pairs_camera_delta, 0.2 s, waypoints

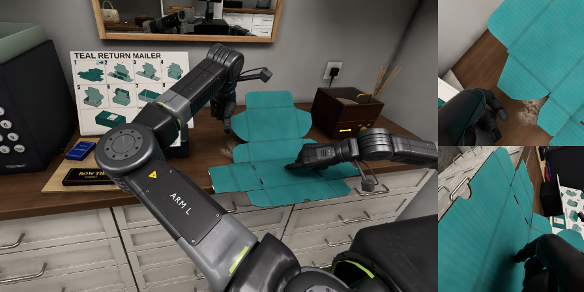R 276 75 742, -7 36 93, -100 -6 -6, 56, tips 9 -1 125, 11 97 126, 6 44 66, -10 42 59, -22 41 53. L 27 -51 693, -2 93 37, -3 37 -93, 36, tips 15 -11 113, 15 -82 114, 6 -43 74, -10 -40 66, -21 -39 59. Base. Camera 485, 6 -81 -58

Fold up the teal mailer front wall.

R: position x=+0 y=+7 z=+8 rotation rx=-7.4 ry=+0.6 rz=-1.2 grip=+1 thumb thumb_x=+6 thumb_y=+0 thumb_z=+0 index index_x=+4 index_y=-2 index_z=+1 middle middle_x=+0 middle_y=+0 middle_z=+3 ring ring_x=+0 ring_y=-1 ring_z=+2 little little_x=+1 little_y=-1 little_z=+2 | L: position x=+8 y=+43 z=-29 rotation rx=+6.4 ry=+7.1 rz=-0.6 grip=-3 thumb thumb_x=+0 thumb_y=-1 thumb_z=+0 index index_x=+0 index_y=+2 index_z=+0 middle middle_x=+0 middle_y=+0 middle_z=+0 ring ring_x=+0 ring_y=+0 ring_z=+0 little little_x=+0 little_y=+0 little_z=+0 | base forward=+0 left=+0 turn_left=+0.0
